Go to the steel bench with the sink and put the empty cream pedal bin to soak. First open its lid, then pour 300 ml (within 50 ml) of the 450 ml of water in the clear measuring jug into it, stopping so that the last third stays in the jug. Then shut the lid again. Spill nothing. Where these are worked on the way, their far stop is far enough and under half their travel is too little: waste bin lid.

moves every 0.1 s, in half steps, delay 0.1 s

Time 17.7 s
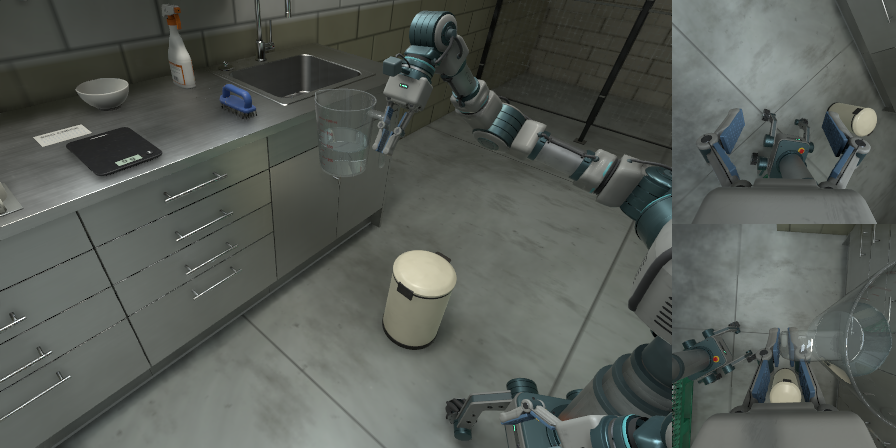C540 R528587413466584458420497559009e603595458 L563631290461590519492476597096e618617217

B493473500
B492466500
B490460500
B489455500
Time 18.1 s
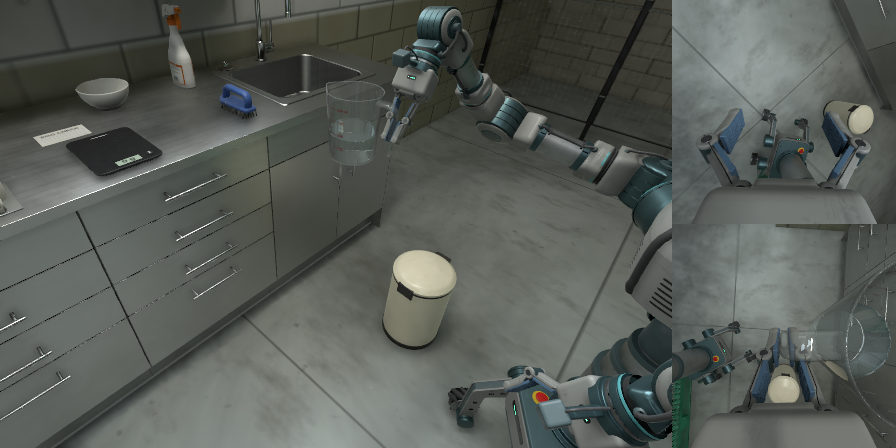C540 R534587426466584458420497559009e608595470 L569631303461590519492476597096e622617228

B488450500
B486446500
B485443500
B485439500
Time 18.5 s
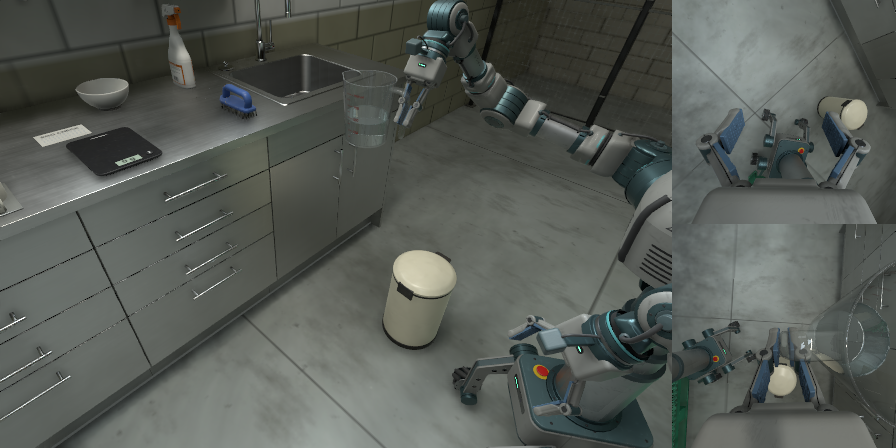C540 R544587448466584458420497559009e617595491 L578631325461590519492476597096e631617249

B484435500
B483433500
B483432500
B483431500
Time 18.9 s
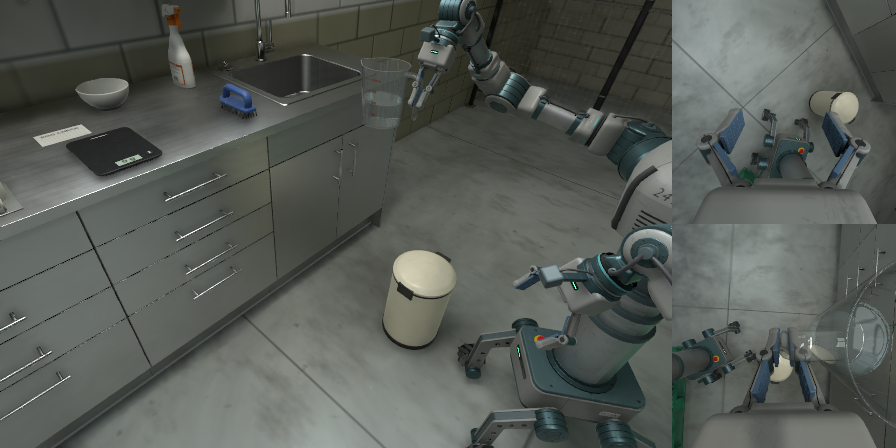C540 R557587478466584458420497559009e632595524 L592631356461590519492476597096e646617282

B483431500
B483431500
B483433500
B484437500
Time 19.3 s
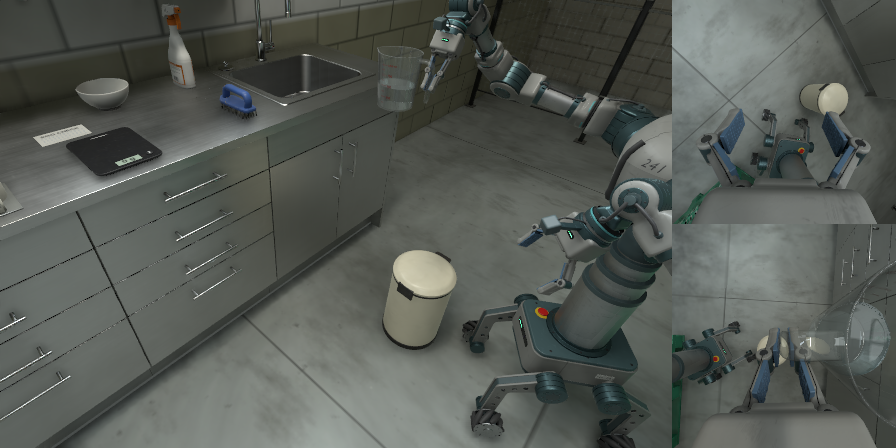C540 R568587504466584458420497559009e641595546 L603631381461590519492476597096e656617304

B485440500
B485442500
B486446500
B488451500
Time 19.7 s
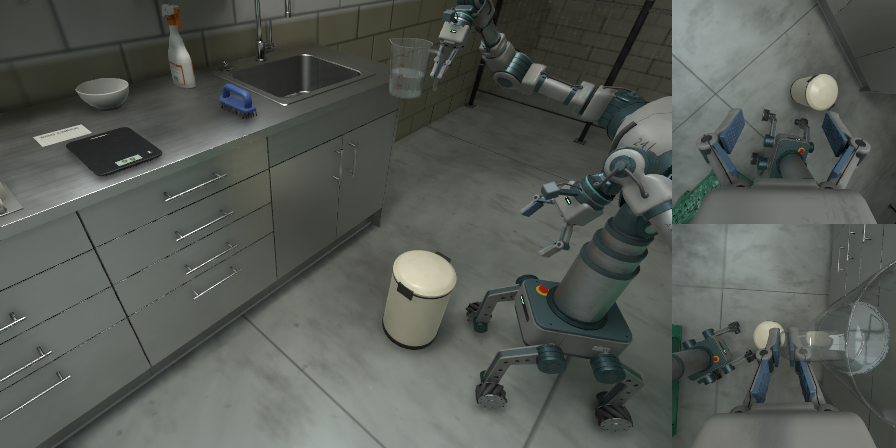C540 R580587528466584457420497559009e652595571 L614630406461590519492476597096e668616329

B489456500
B491462500
B492469500
B494475501
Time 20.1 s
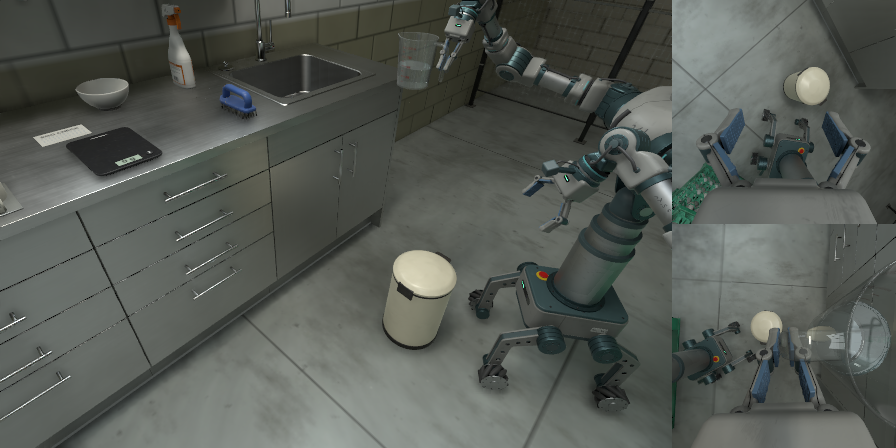C540 R587587547466584457420497559009e660595590 L622630425460590519492477597096e676616348

B495481500
B497488500
hold
B500494506
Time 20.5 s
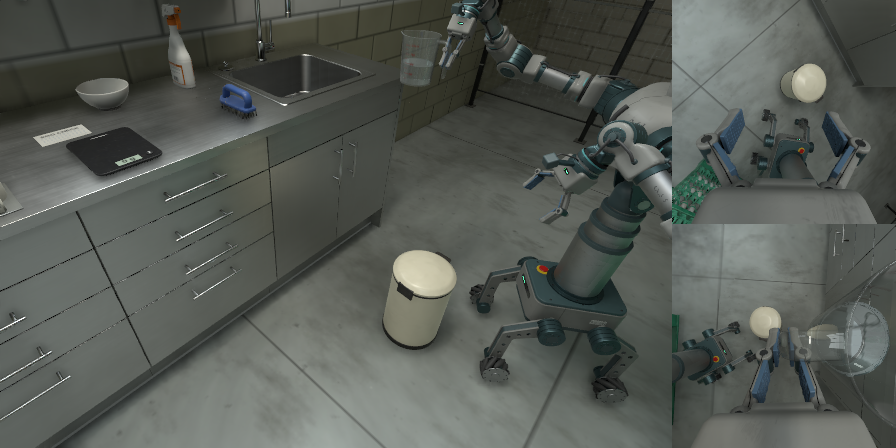C540 R590587553466584457420497559009e664595597 L625630431461590519492477597096e681616356

B501485516
B502473529
B503462541
B504451551
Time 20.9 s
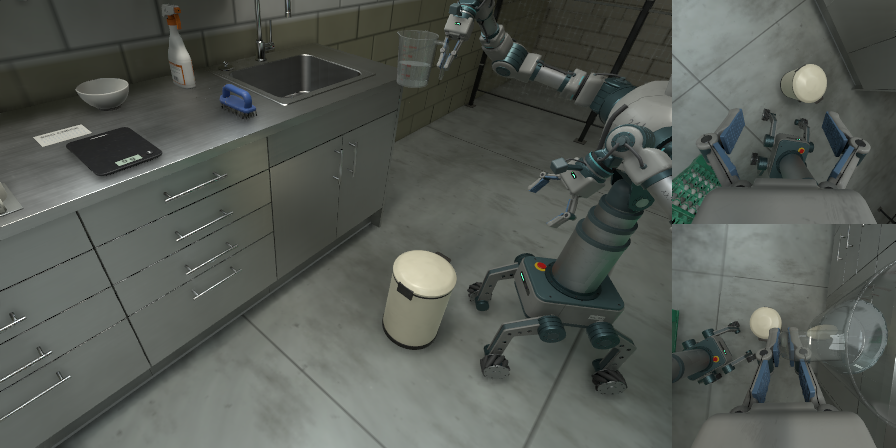C540 R587587548469584456416497554009e660595600 L629631429460590517486475596096e687617360

B505444559
B506441565
B507439568
B507438569
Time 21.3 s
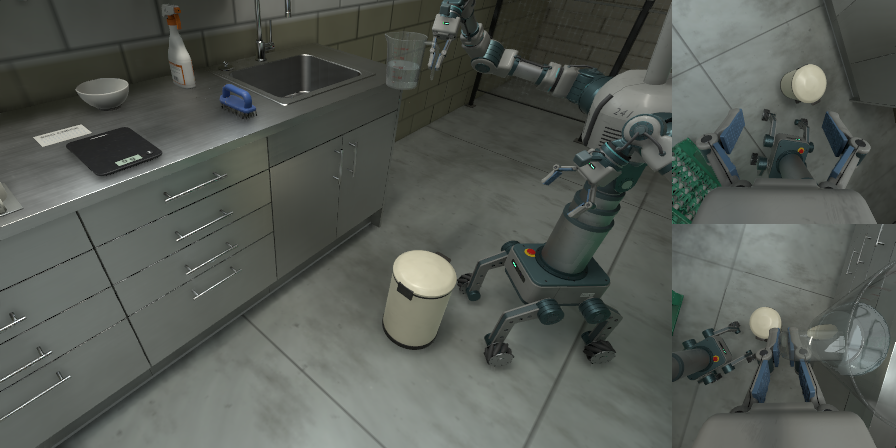C540 R579587548478584450407497537009e643595610 L643630438457590508468476592096e710618377

B507439568
B506442564
B505448557
B505454550
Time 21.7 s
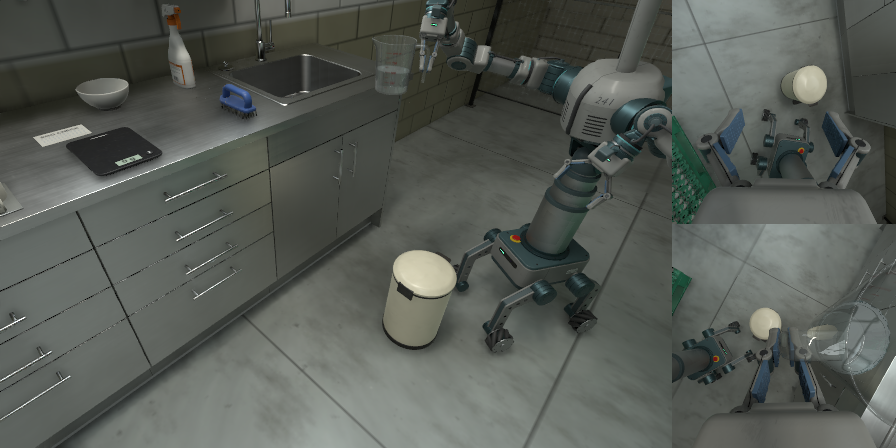C540 R571587540489584447401497516009e616595613 L658630447456590499449476582096e741616406

B503464540
B502473529
B501485516
hold
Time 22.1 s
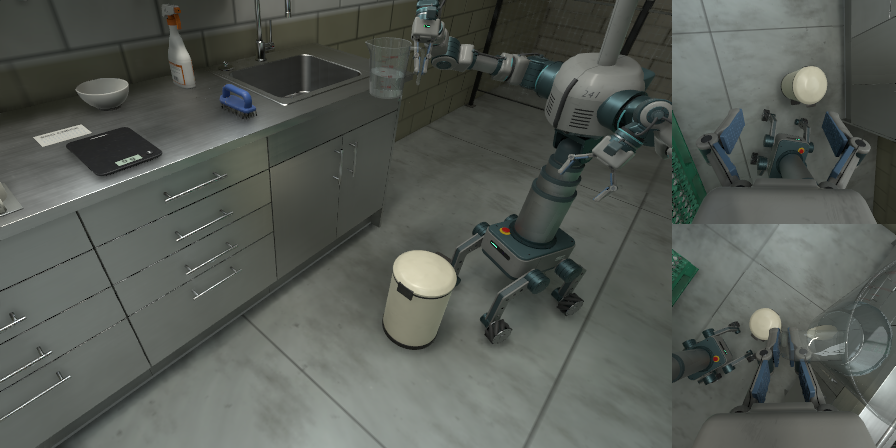C540 R568587537494584446400498507009e607595613 L662630452457590494442477578096e749616418

hold
hold
hold
hold
